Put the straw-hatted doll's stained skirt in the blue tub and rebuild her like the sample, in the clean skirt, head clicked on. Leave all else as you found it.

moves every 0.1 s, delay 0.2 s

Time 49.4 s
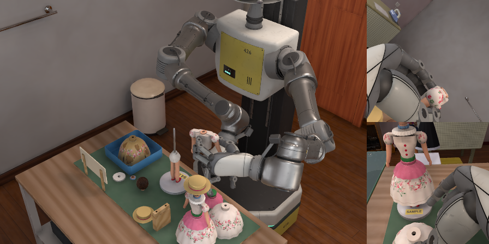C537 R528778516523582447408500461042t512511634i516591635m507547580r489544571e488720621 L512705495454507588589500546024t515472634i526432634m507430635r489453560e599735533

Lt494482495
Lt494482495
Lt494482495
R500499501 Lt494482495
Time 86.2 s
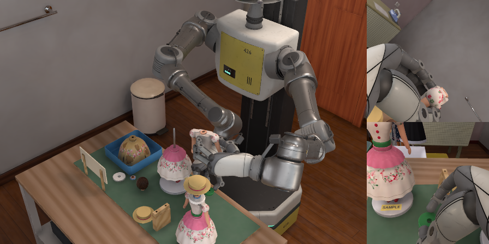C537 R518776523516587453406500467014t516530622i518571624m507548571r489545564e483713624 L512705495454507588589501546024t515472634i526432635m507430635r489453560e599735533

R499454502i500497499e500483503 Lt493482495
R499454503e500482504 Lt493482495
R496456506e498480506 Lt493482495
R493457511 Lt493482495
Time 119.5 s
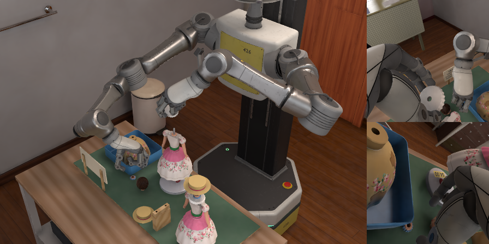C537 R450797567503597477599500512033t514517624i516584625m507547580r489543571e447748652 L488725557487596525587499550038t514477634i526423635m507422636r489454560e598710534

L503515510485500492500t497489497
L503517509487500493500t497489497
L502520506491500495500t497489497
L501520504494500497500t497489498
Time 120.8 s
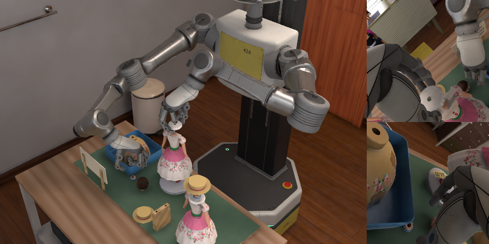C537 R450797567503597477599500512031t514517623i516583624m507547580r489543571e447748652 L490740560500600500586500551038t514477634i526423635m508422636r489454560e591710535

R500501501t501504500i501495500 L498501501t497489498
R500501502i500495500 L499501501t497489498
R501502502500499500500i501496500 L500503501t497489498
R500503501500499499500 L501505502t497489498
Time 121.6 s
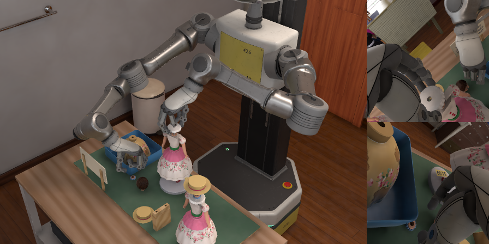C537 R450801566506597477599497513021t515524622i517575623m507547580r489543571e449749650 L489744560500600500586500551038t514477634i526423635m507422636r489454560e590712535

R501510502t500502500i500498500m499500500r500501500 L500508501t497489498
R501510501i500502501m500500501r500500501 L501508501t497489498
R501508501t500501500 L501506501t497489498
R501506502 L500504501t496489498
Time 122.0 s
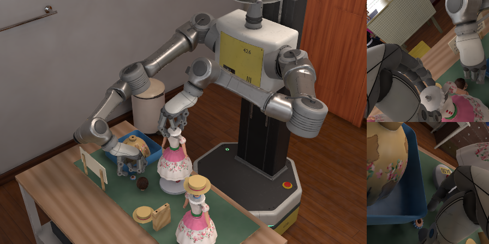C537 R450805566507597477599496513018t516526622i518573623m507547580r489544571e451751649 L489747560500600500586500551038t514477634i526423635m507422636r489454560e590714534

R500505502 Lt496489498
R500504502 L500500502t496489498m500505499
Lt496488498
Lt496489498
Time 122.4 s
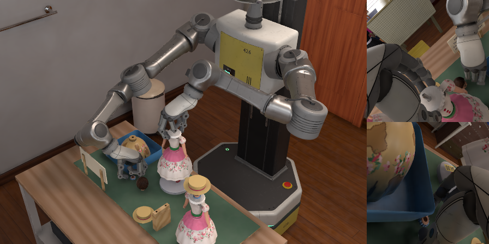C537 R450808566506597477599496513018t516527622i518575624m507547580r489543572e452752649 L489749560500600500586500551038t514477634i526423635m507422636r489454560e590715534

Lt496489498
Lt496489497
Lt496489497
Lt496489497
R502499502 Lt496489498
Lt496489498
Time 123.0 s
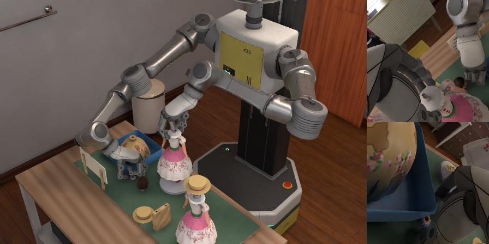C537 R450808566506597477599496513018t516527622i518575624m507547580r489543572e451753649 L489749560500600500586500551038t514477633i526423635m507422636r489454560e590715534

Lt496489498
Lt496489498
Lt496489498
Lt496489498
Rt500503501i500496500 Lt498494499i500502499m500503499
R500500502t500504501i500495500 L500498501t500500499i500501500m500501500
Rt501505500i501495500 Lt500501500i500499500m500499500
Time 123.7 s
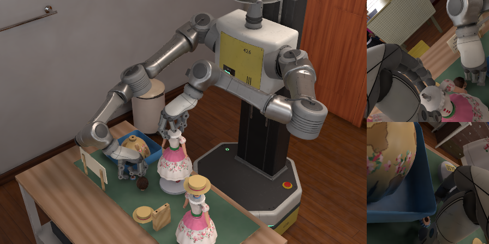C537 R450808567506597477599496513017t516527622i518574624m507547580r489543572e451753649 L489749560500600500586500551038t514477634i526423635m507422636r489454560e590715534

Rt501505500i501495500
Rt501505500i501495500 Lt500501500i500498500m500498500
Rt501505500i500495500
Rt500501499i500498499 L501497501t499504500i500495500m500495500r500500501
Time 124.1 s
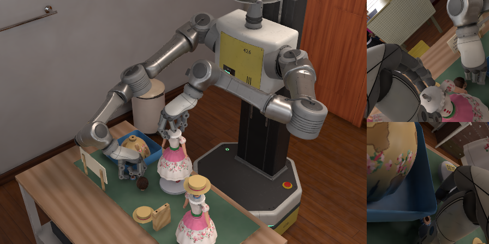C537 R450808567506597477599496513009t517532622i518569624m507547580r489543572e451753649 L489748560500600500586500551042t514479634i526422635m507420636r489454560e590715534

Rt500504499i500496498m500500498r500500498 L500492501t499508500i500491500m500492499r500502505
Rt500506498i501494497m500500496r500500497 L500487501t499506500r500503507
Rr500500497 L500482501r500503507
Rt500506498m500500496r500500497 L501477500r500501506
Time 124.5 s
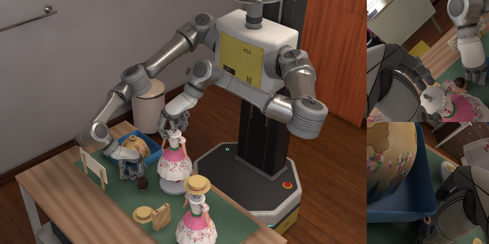C537 R450808567506597477599496513008t517533622i518567623m507547578r489543570e451753649 L489746560500600500586500551056t513485634i526414635m507413635r489456564e590713534

Rt500506498m500500497r500500497 L503473499502500501500e504485502
Rt500506498m500500497r500500497 L507474496506500503500r500500503
Rt500506499m500500497r500500497 L513481490510500506500
L517489485513501508500
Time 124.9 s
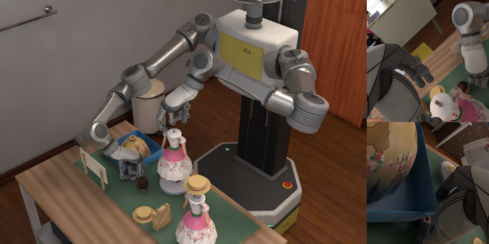C537 R450808567506597477599496513007t517534622i518567623m507547574r489544566e451753649 L490735559498600504586500551058t513486633i526412635m507412635r489457570e593708535

Rt500505499m500500497r500501497 L519493484515501509500
L518497485516500509500
Rt500505498m500500497r500501497 L515500487516500508500
R501498502 L513501489515501508500
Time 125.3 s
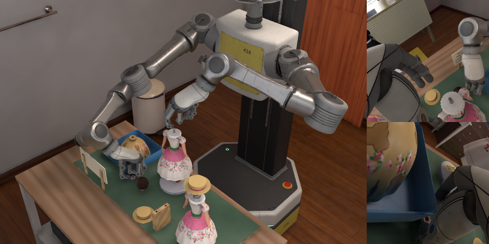C537 R450808567506597477599496513007t517534622i518567623m507547570r489544563e451753649 L497732553485596526587500550058t513486633i526412635m507412635r489457571e610712534

R501496502t500505498m500501498r500501498 L511503491515501509500
R500493502 L510505492516500509500
R500491502t500504499i501496499m500501500r500501500 L509506493516500509500
R500490502 L508507494515500509500
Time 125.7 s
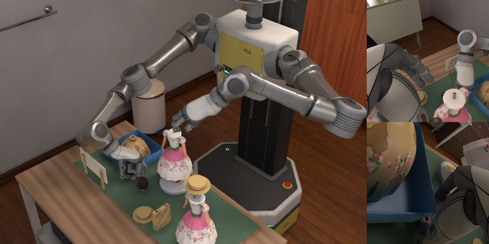C537 R450807567506597477599496513007t517534622i518567623m507548568r489545561e451752649 L501733550476586545587499549058t513486633i526412635m507412635r489457571e623717536

R501490502t500504499m500500502r500500502 L508508495515500509500
R501489502 L507509495516501508500
R501489502 L506510496516501508500
R500490501 L506510497515500509500e511518502
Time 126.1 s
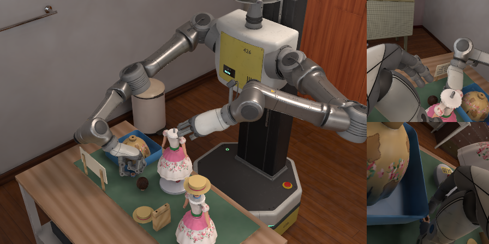C537 R450803567506597477599497513007t517534622i519567624m507548570r489546562e450751650 L505736547464566566588499548058t513486633i526412635m507412635r489457571e631724537

R500490501 L506510497515500509500
R501490502 L506510497515501508500
R501491502 L505511497516501508500
R500491502 L505511497516501509500
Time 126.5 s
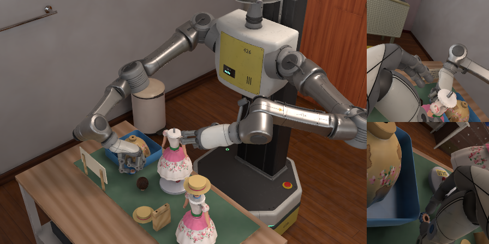C537 R450799567506597477599497513007t517534622i519567624m507548570r489546562e449749650 L507739546458547578588500548058t513486633i526412635m507412635r489457571e636733539

R500490502 L505511498515500509500
R500490502 L505510498514500508500
R500491502 L504508498512501507500
R501493502 L503506499510501505500
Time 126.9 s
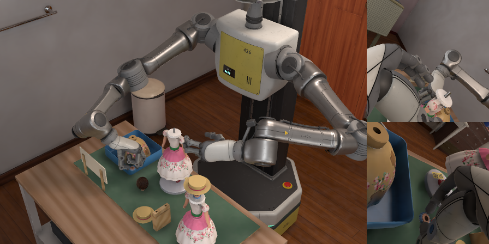C537 R450795567506597477599496513007t517534622i519567624m507548570r489546562e448747650 L509744544454519587588500547058t513486633i526412635m507412635r489457571e638747541

L502504500507500503500
L501501501503500502500
hold
hold
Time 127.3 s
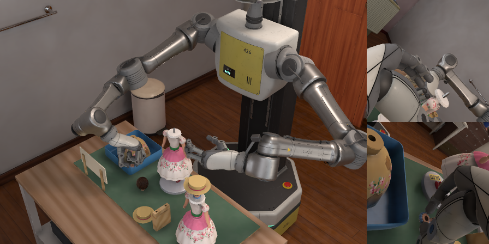C537 R450793567506597477599496513007t517534622i519567624m507548570r489546562e448746651 L510746543453507588588500547058t513486633i526412635m507412635r489457571e637755543

R500495501
R501489501
R502480501t499504499i500495498m500500501
R502473502
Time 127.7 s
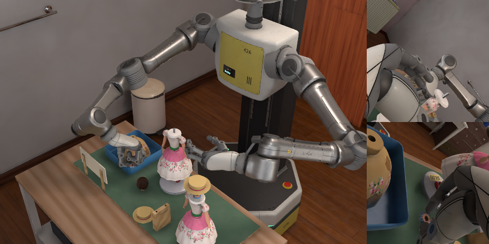C537 R450792567506597477599496513007t517534622i519567624m507548570r489546562e448745650 L510746543453507588588500547058t513486633i526412635m507412635r489457571e637755543

R502465502
R502459501
R503457500
R503457500t500504499i501495498
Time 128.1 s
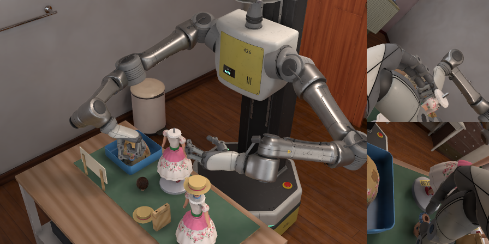C537 R451777566506597477599497513007t517534622i518567624m507548571r489546562e446738650 L510746543453507588588500547058t513486633i526412635m507412635r489457571e637755543

R503457501t500504499
R502457501t499504499
R502457501t500504499 L500499502
R504458501t500504499
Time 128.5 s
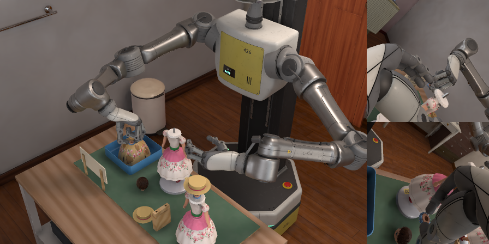C537 R452761566506597477599496513007t517534622i518567623m507548571r489546562e447728648 L510746543453507588588500547058t513486633i526412635m507412635r489457571e637755543

R509460500t500505499
R514462499t500505499
R522468498t500505499e512487489
R530475497t500505499 Le498499499
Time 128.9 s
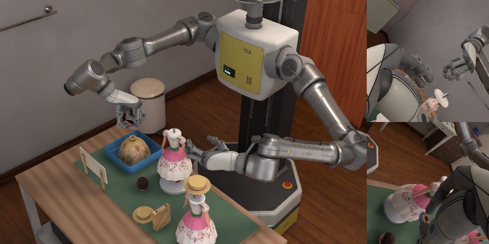C537 R455741565506597477599496513007t517534622i518567623m507548571r489546562e450717645 L510746544453507588588500547058t513486633i526412635m507412635r489457571e637755543

R534485497t500505498
R536491497500500500500t500505498
R538497496t500505498
R538500496t499504499
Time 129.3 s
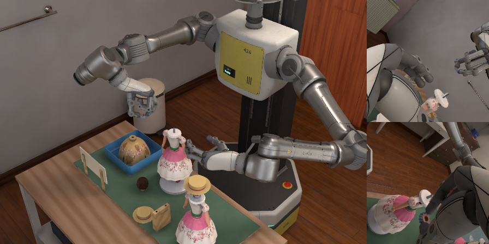C537 R468734563506597477599497513007t517534622i518567623m507548571r489546562e452716643 L510746544454507588588500547058t513486633i526412635m507412635r489457571e637755543

R536503496t500504499
R532506497t500505499i501495498m500500499r500500499
R523512498t500505499m500500498r500501499
R513516500t500505499
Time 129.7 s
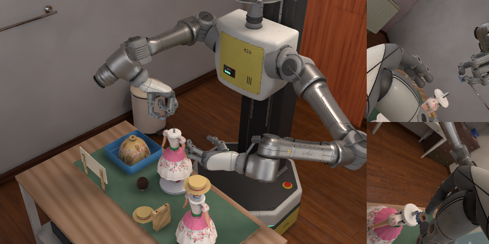C537 R484734560506597478599497513005t517535622i519565623m507548571r489546562e455719641 L510746544454507588588500547058t513486633i526412635m507412635r489457571e637755543

R505514501m500501498r500501499
R502510502
R501505502
hold
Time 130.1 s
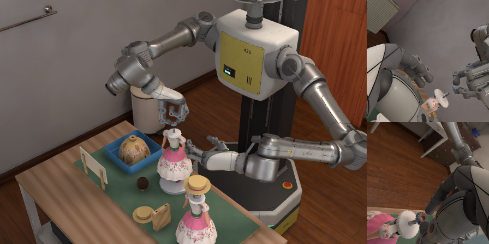C537 R489741559506597478599497513005t517535622i519565623m507549568r489547561e454723641 L510746544453507588588500547058t513486633i526412635m507412635r489457571e637755543

hold
R500499500503500500500
R500499499506500501500
R500499499506500501500
